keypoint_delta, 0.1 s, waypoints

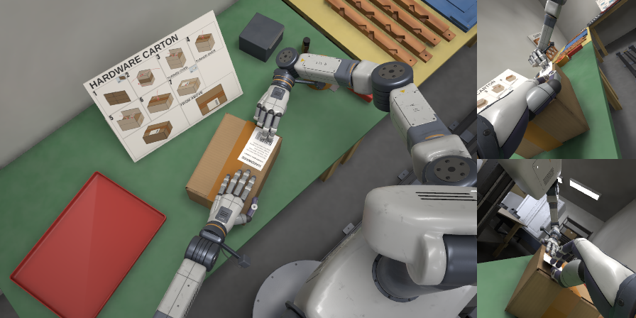R 82 1108 526, -27 71 -65, -26 -71 -66, 4, tips 15 43 121, 24 62 125, 6 62 125, -10 40 66, -21 39 59. L -5 1171 333, 17 90 40, -39 44 -81, 36, tips 55 -92 66, 26 -139 102, 4 -148 107, -18 -139 103, -41 -116 93. Base. Camera 2030, 0 93 38, 100 0 0

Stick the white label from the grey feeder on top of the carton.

R499505500506511511497487489t499482504i500501500m500500500r500500499l499500500 L501511508501499491491519469t501500500i499502501m501515512r501505504l500502502 B500500500
